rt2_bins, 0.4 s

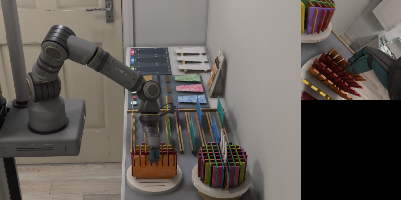R 436 -252 907, 1 6 -100, 0 -100 -6, 0, tips 12 32 104, 18 43 104, 4 43 103. Base. Camera 390 -1490 1811, 2 87 -49, 100 -3 0

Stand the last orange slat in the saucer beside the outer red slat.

0 128 128 120 128 128 128 255 128 128 128 128 128 128 128 128 128 128 128 128
